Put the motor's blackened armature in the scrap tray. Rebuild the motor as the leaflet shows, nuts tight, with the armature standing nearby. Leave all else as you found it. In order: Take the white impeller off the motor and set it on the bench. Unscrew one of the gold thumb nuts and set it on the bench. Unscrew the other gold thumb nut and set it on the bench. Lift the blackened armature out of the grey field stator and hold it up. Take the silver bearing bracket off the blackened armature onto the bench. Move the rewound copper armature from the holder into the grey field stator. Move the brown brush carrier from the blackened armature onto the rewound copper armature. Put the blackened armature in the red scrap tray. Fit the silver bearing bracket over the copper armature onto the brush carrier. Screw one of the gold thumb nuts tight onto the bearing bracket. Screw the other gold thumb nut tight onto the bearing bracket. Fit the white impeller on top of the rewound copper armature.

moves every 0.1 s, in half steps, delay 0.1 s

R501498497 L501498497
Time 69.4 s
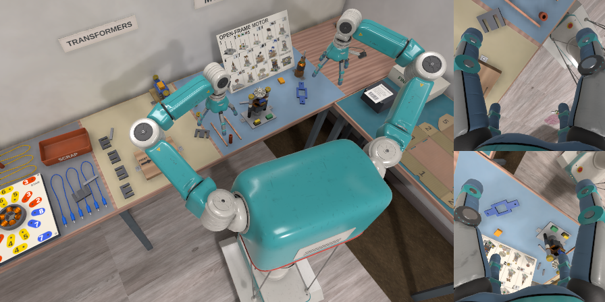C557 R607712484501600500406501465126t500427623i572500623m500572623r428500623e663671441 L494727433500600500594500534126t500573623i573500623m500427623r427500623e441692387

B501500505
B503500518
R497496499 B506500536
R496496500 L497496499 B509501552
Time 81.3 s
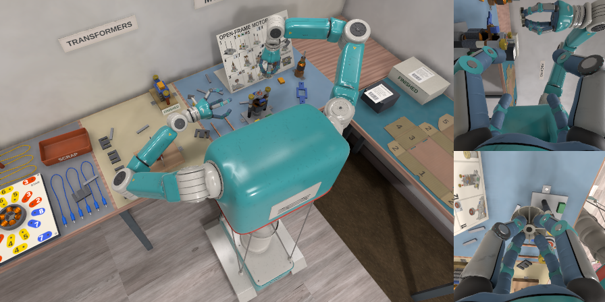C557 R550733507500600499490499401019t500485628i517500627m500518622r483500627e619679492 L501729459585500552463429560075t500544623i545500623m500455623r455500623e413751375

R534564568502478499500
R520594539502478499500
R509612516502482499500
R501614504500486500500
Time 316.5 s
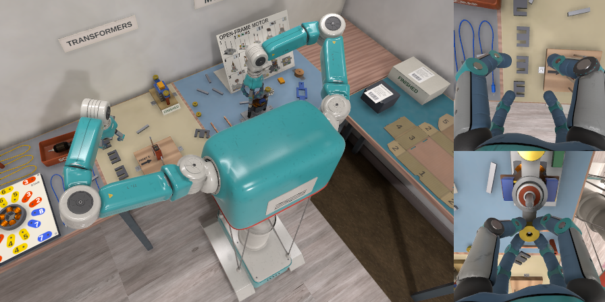C557 R530744479500600500467500406018t500485624i515500623m500517623r483500623e598677499 L397724411482595526523478595060t500537623i537500623m500463623r463500623e410681324

R499496496500586500500
R499498496498550501500
hold
R499496498500502500500
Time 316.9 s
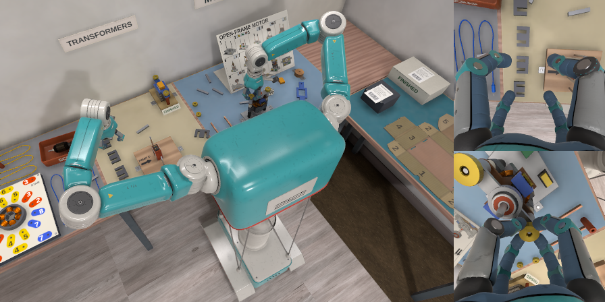C557 R530744479500600500419500442018t500485624i515500623m500517623r483500623e598674498 L397724411482595526523478595060t500537623i537500623m500463623r463500623e410681324

hold
hold
R499496498501498502500t500511495i487501493m500485493r514501494
R499496498501490502500t500503498i496500498m500495498r504500498
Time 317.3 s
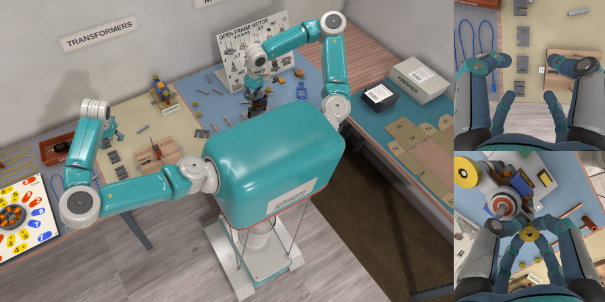C557 R530744479500600500418500443018t500485624i515500623m500517623r483500623e598674498 L397724411482595526523478595060t500537623i537500623m500463623r463500623e410681324

R499496498500460500500t500499500i501500500m500501500r499500500e500500500
R499498498500426500500t500498500i502500500m500502500r498500500
R499498498500402500500t500497500i503500500m500503500r497500500
R499498498500388500500t500495500i504500500m500504500r496500500
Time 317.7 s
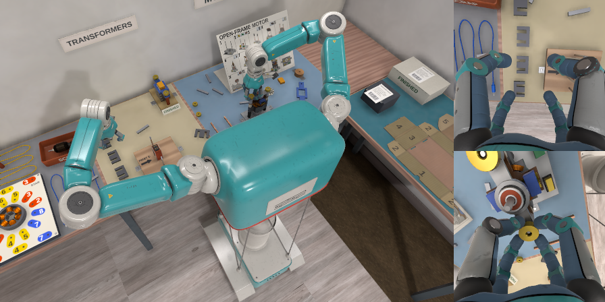C557 R530744479500600500445500417023t500483624i517500623m500519624r480500624e598675498 L397724411482595526523478595060t500537623i537500623m500463623r463500623e410681324

R499498498500382500500t500494499i505500500r495500499
R499498498501380502500t500496499r498500500e502514506
R499498498501380502500t500499499m500500499r500500499
R499496498501380502500r501500500
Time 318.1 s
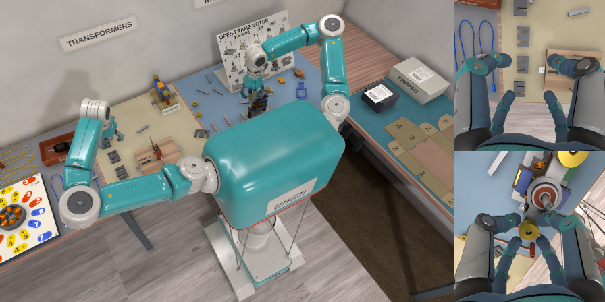C557 R530744479500600500527500404032t500477623i521500623m500522624r476500623e598679500 L397724411482595527523478595060t500537623i537500623m500463623r463500623e410681324

R500498500500380500500
R501500502502380499500r501500500
R502498499501382502500e501514504
R501496497501382502500
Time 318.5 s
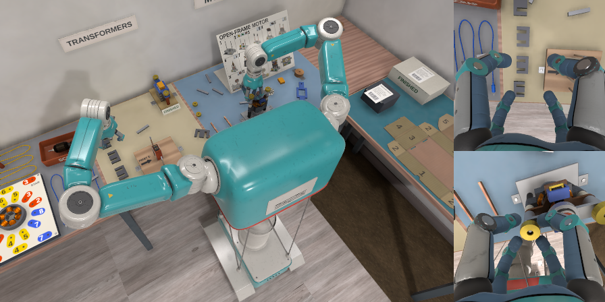C557 R529744479500600500592500460030t500478623i522500623m500521623r478500623e598683501 L397724411482595526523478595060t500537623i537500623m500463623r463500623e410681324

R501496497500380500500
R501498497500380500500e497514503
R501498497501382502500
R501498497501380502500
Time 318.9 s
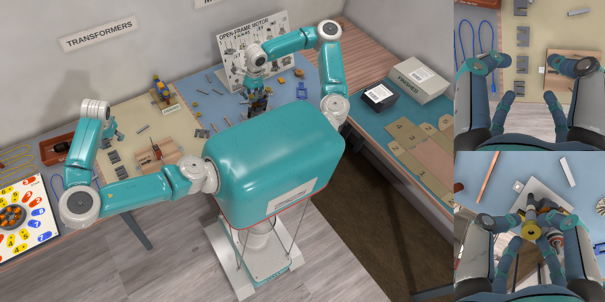C557 R530744479500600499589500545030t500478623i522500623m500521623r478500623e598686502 L397724411482595526523478595060t500537623i537500623m500463623r463500623e410681324

R503498501503380501500m500502501
R501498502500380500500e499512503
R501498497500382500500
R501498497500382500500
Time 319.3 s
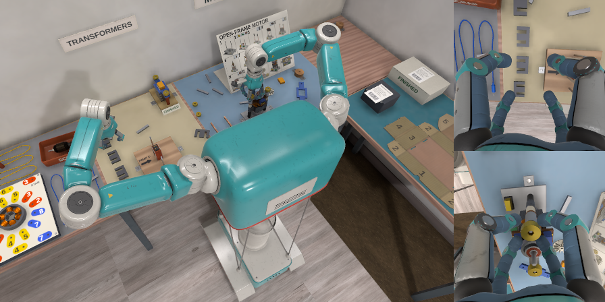C557 R530744479500600500523500597031t500478623i522500623m500522623r478500623e598689502 L397724411482595527523478595060t500537623i537500623m500463623r463500623e410681324

R502498499501380502500
R502498499501380502500e501512502
R502498499503382501500
R501498502502380499500
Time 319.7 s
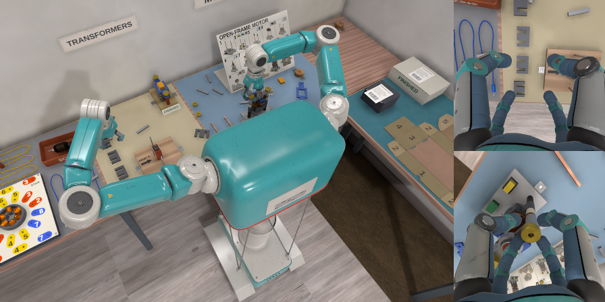C557 R530744478499600500440500580031t500478623i522500623m500523623r481500622e598692503 L397724411482595527523478595060t500537623i537500623m500463623r463500623e410681324

R501500502500382500500r497500501
R501498502500384500500e498508501
R502496499500392500500r499500500
R499496498501408502500
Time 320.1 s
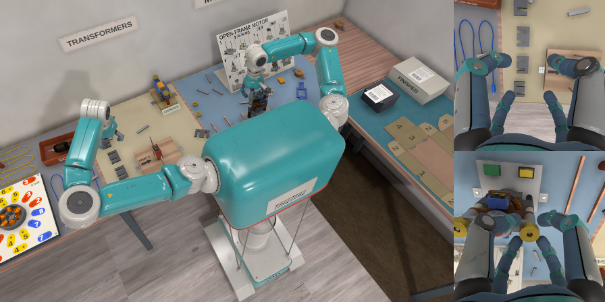C557 R530744479500600500400500507031t500478623i522500623m500522623r478500623e597695504 L397724411482595527523478595060t500537623i537500623m500463623r463500623e410681324

R499498498501446502500
R502498499500480500500
hold
hold
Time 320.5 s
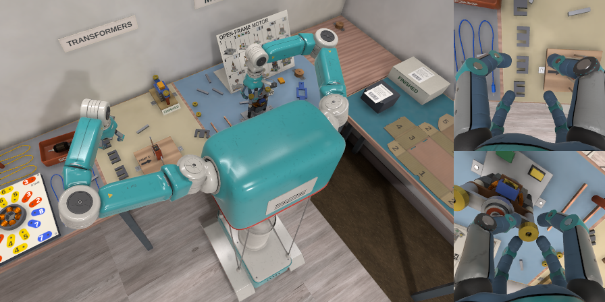C557 R530744479500600500404500473031t500478623i522500623m500522623r478500623e597697504 L397724411482595526523478595060t500537623i537500623m500463623r463500623e410681324

R500498500502504499500t500504500i496500500m500495500r504500500
R498498501502510499500m500494500
R499498498500538500500t500504500i495500500r504500500
R501498497500572500500t500505500i495500500m500494499r505500500
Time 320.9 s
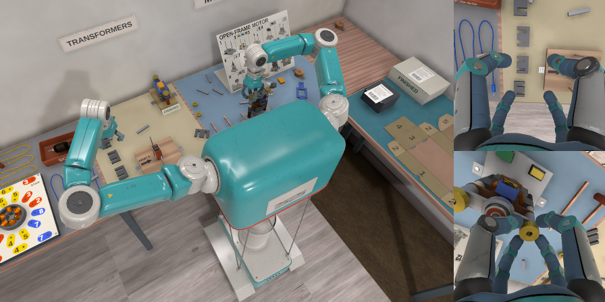C557 R530744479500600500402500480024t500481623i519500623m500519624r480500623e597696504 L397724411482595527523478595060t500537623i537500623m500463623r463500623e410681324

R502496499500600500500i495500500m500499499r500500501
R502496499500612500500t500501500i495500500r500500499e503480497
R502498499500618500500t500503498i495500498m500493497r506500497
R501498497500620500500t500508496i488500493m500484493r514500493
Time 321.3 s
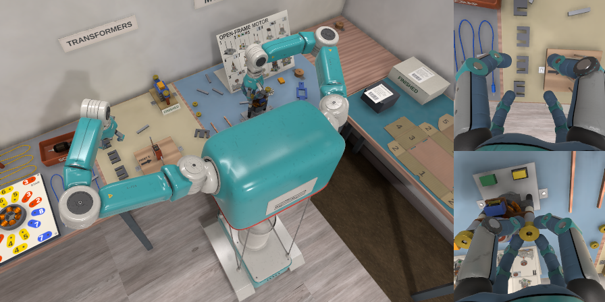C557 R530744479500600501414500550022t500483623i516500624m500519624r480500623e597694503 L397724411482595526523478595060t500537623i537500623m500463623r463500623e410681324

R502498499500620500500t500512493i482500489m500477488r520500490
R502496499498618501500t500512494i481500489m500477488r520500490
R501496497498620501500
R501496497500622500500e499482496
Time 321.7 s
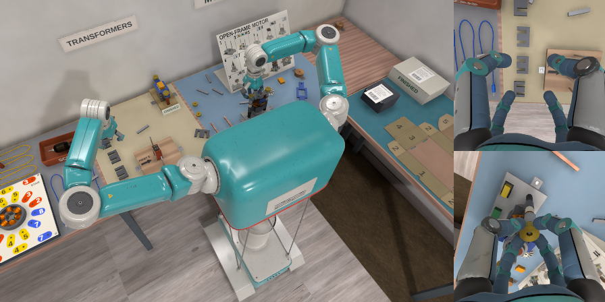C557 R529744479500600500484500599019t500485622i515500623m500517623r483500622e597692503 L397724411482595527523478595060t500537623i537500623m500463623r463500623e410682324

R503496497499620498500m500479489
R503496497500620500500
R503496497500618500500
R502496495500618500500e500480496
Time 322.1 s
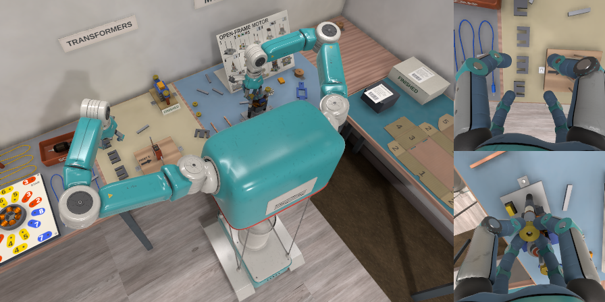C557 R529745479500600501566499575019t500485622i515500623m500517623r483500622e597688502 L397724411482595526523478595060t500537623i537500623m500463623r463500623e410681324

R500496496498618501500
R500496496498618501500t500512494i481501489r518501491
R500494496500618500500
R500494496500620500500
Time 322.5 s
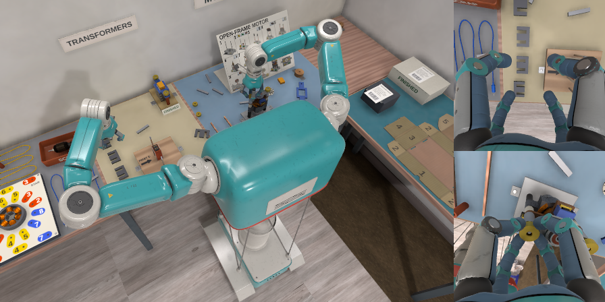C557 R529745479500600500600500498019t500485622i515500623m500517623r483500622e598685501 L397724411482595526523478595060t500537623i537500623m500463623r463500623e410681324

R500496496500620500500e500478494
R500496496498620501500
R500494496498620501500
R500496496500618500500
